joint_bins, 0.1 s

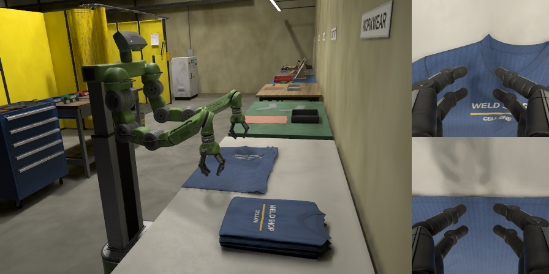R joints 11 8 61 51 119 150 -71, 578 -289 890, 10 0 -99, -99 2 -10, 38, tips 18 -27 146, 18 27 147, -18 27 146, -18 -27 146. L joints 13 15 59 42 126 142 -68, 602 309 892, 11 0 -99, 99 -1 11, 38, tips 18 27 146, 18 -27 146, -18 -27 147, -18 28 146. Torso joints 630. Base. Camera 932 -1580 1448, -27 92 -28, 96 27 -5

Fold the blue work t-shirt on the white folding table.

127 123 134 125 122 132 124 77 128 128 128 128 128 128 128 128 128 128 128 128 129 122 134 127 124 133 124 77 128 128 128 128 128 128 128 128 128 128 128 128 128 128 128 128
